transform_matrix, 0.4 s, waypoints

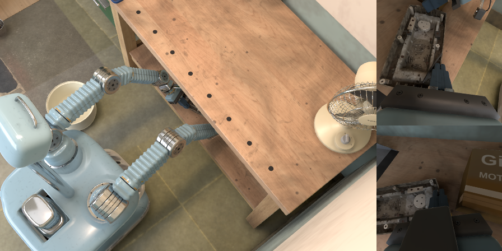R 804 -178 287, 74 23 -63, 30 -95 1, 4. L 687 -4 282, 19 -66 -73, -96 -28 1, 1. Camera 41 -618 2259, 27 25 -93, 71 -71 2
right matrix: 0.597 0.298 0.745 0.804 0.193 -0.955 0.227 -0.178 0.779 0.008 -0.627 0.287; gripper: 0.004
left matrix: 0.211 -0.959 0.189 0.687 -0.699 -0.284 -0.657 -0.004 0.683 0.007 -0.730 0.282; gripper: 0.001

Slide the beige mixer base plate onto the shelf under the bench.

right matrix: 0.597 0.290 0.748 0.808 0.180 -0.957 0.227 -0.179 0.781 -0.001 -0.624 0.287; gripper: 0.020
left matrix: 0.206 -0.961 0.183 0.690 -0.707 -0.276 -0.651 -0.007 0.676 0.005 -0.737 0.281; gripper: 0.011
